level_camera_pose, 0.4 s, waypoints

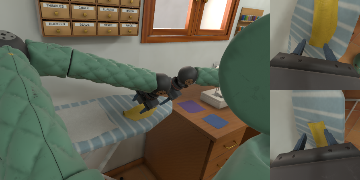R 154 421 848, -51 78 36, 54 62 -56, 60. L 46 420 751, -33 78 53, 54 62 -57, 60. Camera 1353, 3 41 91, 100 -7 0
R539605462449578536554562444060 L512605438467578553554562443060

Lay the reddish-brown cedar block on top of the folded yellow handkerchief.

R553596462 L484605422463588529579546459060
